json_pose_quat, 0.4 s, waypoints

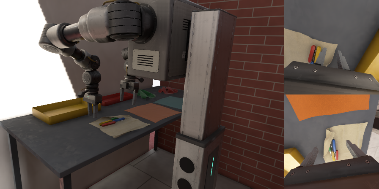R 399 -109 111, 0 14 -99, -100 0 0, 91. L 469 92 57, 0 0 -100, 100 0 0, 34. Base. Camera -392 718 448, 62 -75 -25, -76 -64 4
{"right": {"position": [0.399, -0.109, 0.111], "rotation": [0.049, -0.706, 0.705, 0.049], "gripper": 0.091}, "left": {"position": [0.469, 0.092, 0.057], "rotation": [0.000, 0.708, 0.707, -0.002], "gripper": 0.034}, "base": [0.000, 0.000, 0.000]}

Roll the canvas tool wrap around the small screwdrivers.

{"right": {"rotation": [0.049, -0.705, 0.705, 0.049]}, "left": {"position": [0.468, 0.092, 0.051]}}
